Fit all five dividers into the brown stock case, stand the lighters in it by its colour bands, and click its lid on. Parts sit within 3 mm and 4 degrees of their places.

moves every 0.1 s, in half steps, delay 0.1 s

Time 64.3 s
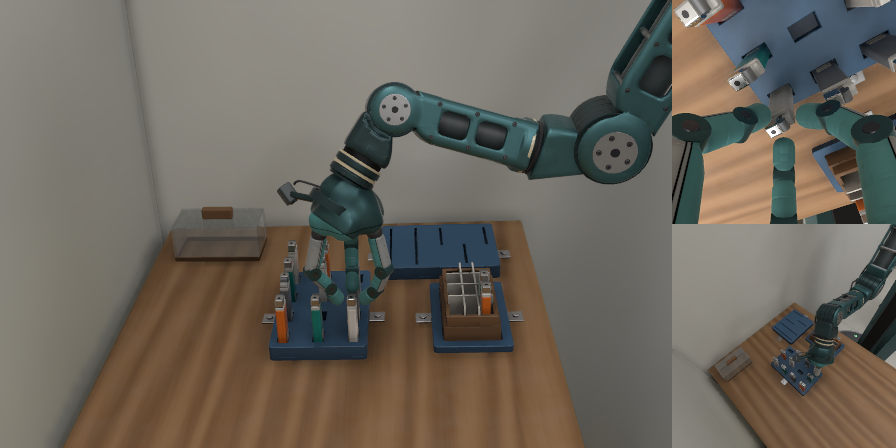C526 R497652506500600500589500546023t500480652i517510653m483510652e578605510

Rt500504500i495497500m504497500
Rt500504500i495497500m504497500
Rt500504501i495497500m505497500
Rt500502498i495497497m505497497
R501498502t500508495i488493492m512493492
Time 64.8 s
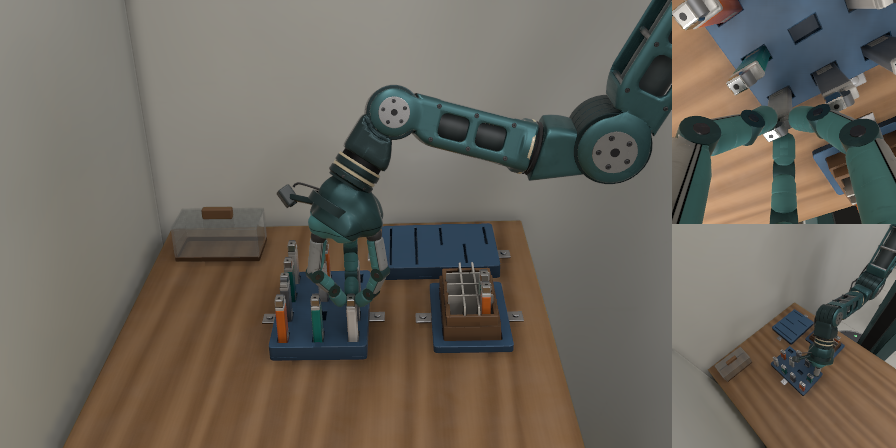C526 R497652506500600500589500546012t500485653i511507654m487507653e578605510

R500482500t500514491i481489486m519489487
R503462501t500515492i481489487m519489487
R514452506
R531454514i483490488
R557456525498500501500
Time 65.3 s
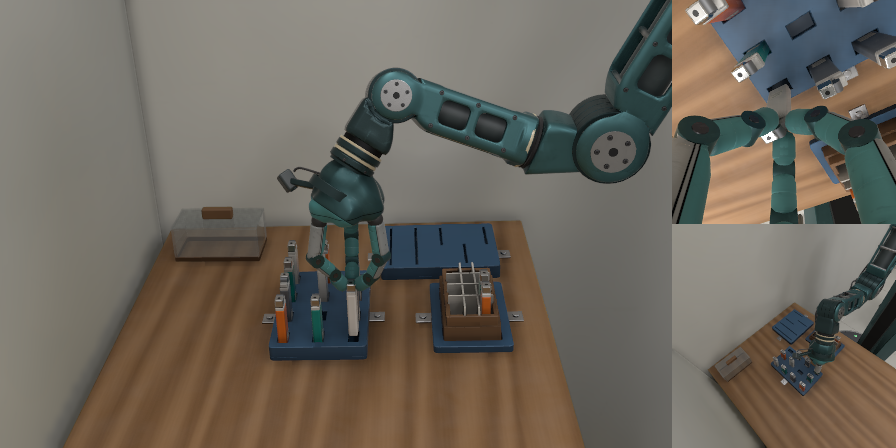C526 R498646507500600500589500546008t500486651i509505651m489506652e578605510

R578458535m518489488
R591462540497500499500
R591464540
R590470538496500497500
R590474538
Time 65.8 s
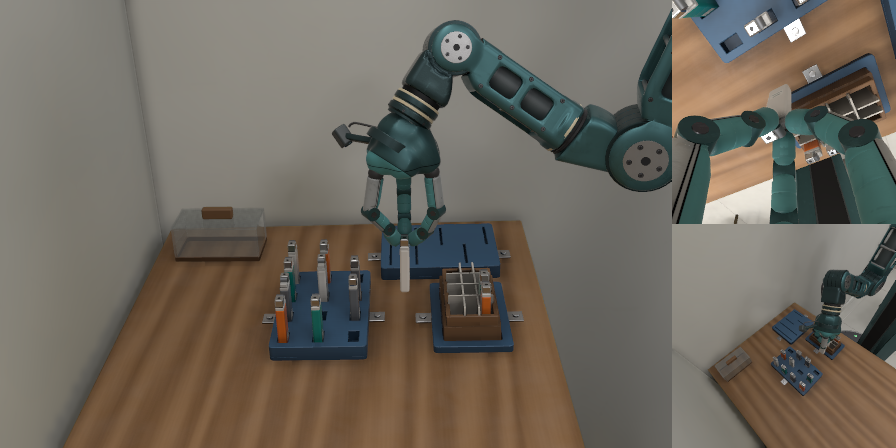C526 R518635515499600498589502546008t500486651i509505651m489506652e591610513

R589484541497502499500
R586494538497502499500
R568500529
R545502518
R520504510i483490489m518488488
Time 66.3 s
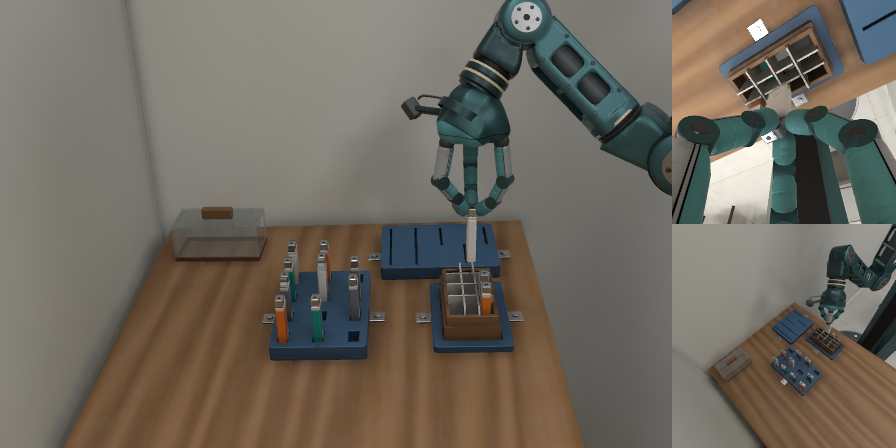C526 R540631525499600496589503545008t500486651i509505651m489506652e605612512

Rm518488488
R498500501499500498500m518488488
Rm518488488
Ri484489489m517488488
R500504500i484489489m517488488
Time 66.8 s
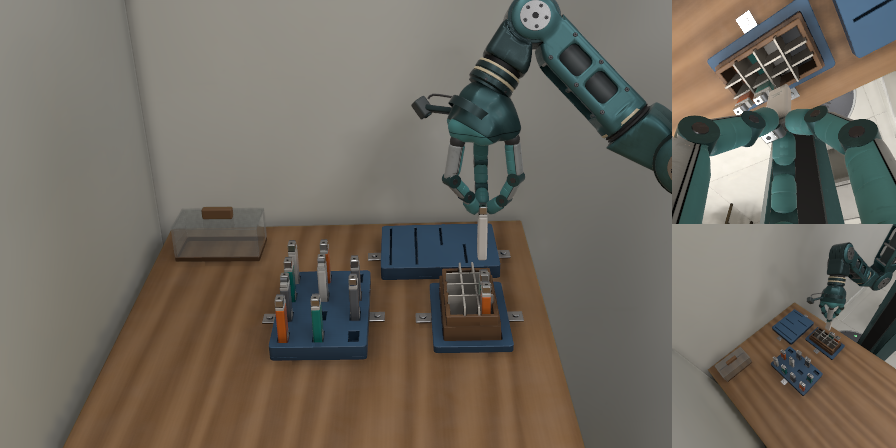C526 R543631526500600495589502545008t500486651i509505651m489506652e606613512

R501524502502498499500i484489489m517488488
R501546502504494498500i484489489m517488488
R503562501i484489489m517488488
R500566500i484489489m517488488
R500568500i484489489m517487488
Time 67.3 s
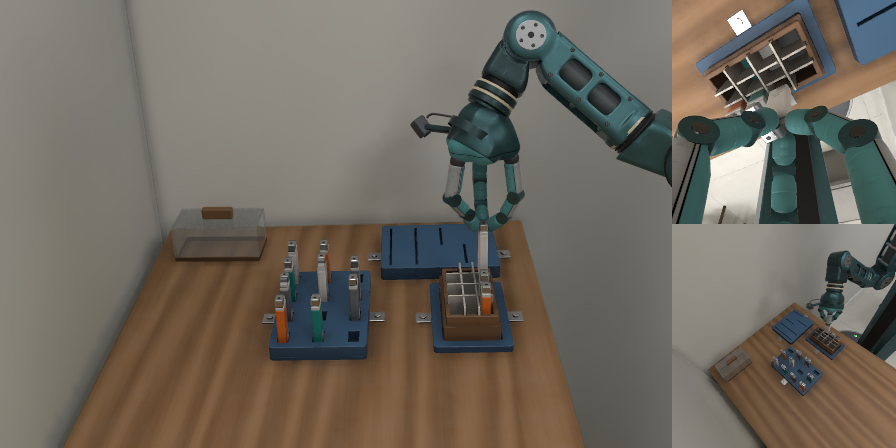C526 R543640527501600497588501547008t500486651i509505651m489506652e610613510

R500562500i484489489m517487488
R502538499i484489489m517487488
R500514500i484489489m517487488
Ri484489489m517487488
Ri484489489m517487488
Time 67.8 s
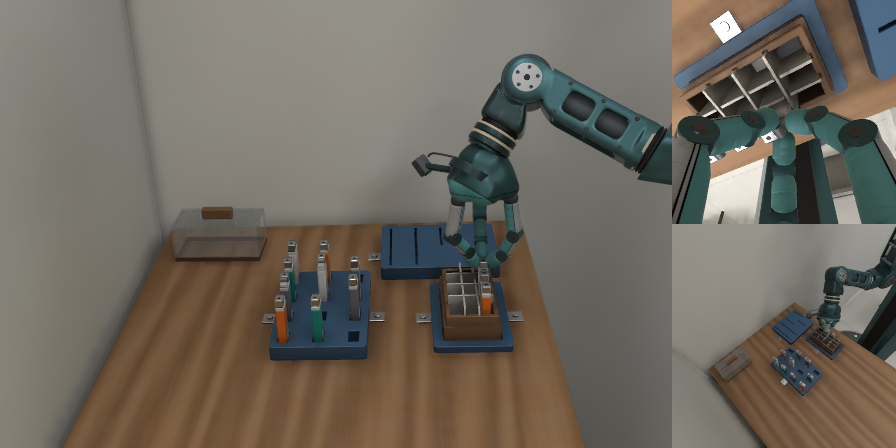C526 R543652527501600497588501547008t500486651i509505651m489506652e614613508

Rt500511494i488492492m513490491
R500502500t500504499i496497498m505496498
R500506500t500499500i501500500m499500500
R502506499t500499500
Rt500498499i501501499m499501499
Rt500498500i502501500m498501500
